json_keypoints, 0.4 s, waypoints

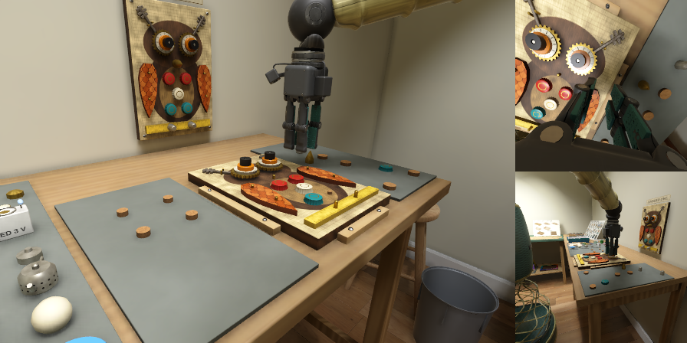R 674 -276 863, 0 1 -100, 14 -99 -1, 29. Camera 288 202 1008, 69 -64 -34, -67 -74 3
{"arm": {"points": [674.3, -276.7, 982.5, 670.4, -251.9, 862.7, 677.0, -300.0, 862.4]}}

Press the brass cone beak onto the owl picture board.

{"arm": {"points": [712.2, -362.3, 970.5, 709.8, -337.9, 850.5, 714.2, -386.2, 850.4]}}
